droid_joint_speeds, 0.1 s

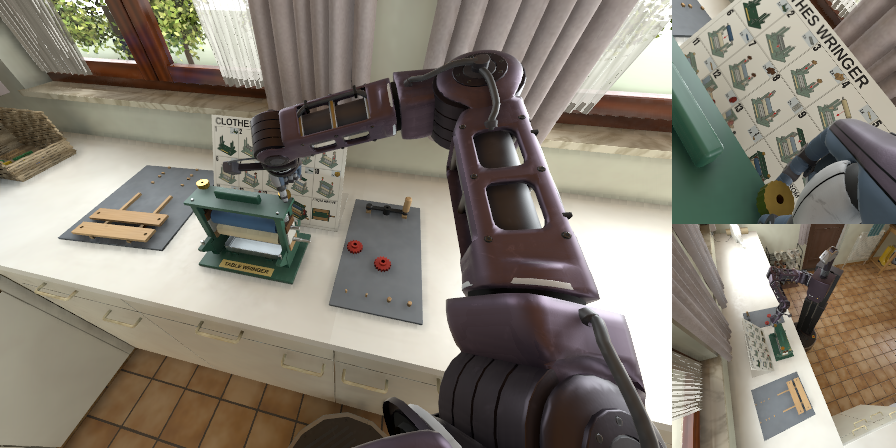R joints 116 36 -118 103 70 -71 91, 560 -139 211, -1 0 -100, 94 -33 -1, 11, tips 11 23 104, 13 56 105, 6 37 53, -8 36 47, -18 35 43. Torso joints 772. Base. Head -28 46. Camera 122 -40 561, 61 -32 -72, -47 -88 0

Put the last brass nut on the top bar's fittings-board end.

[0.40, -0.71, -0.78, -0.45, 0.92, -0.05, 1.10, 1.00, -0.020, -0.066, 0.028, -0.014, 0.053, 0.020, 0.000, 0.000, 0.000, 0.000, 0.000, 0.000, 0.000, 0.000, 0.000, 0.004, 0.000, 0.000, 0.00, 0.00, 0.00]
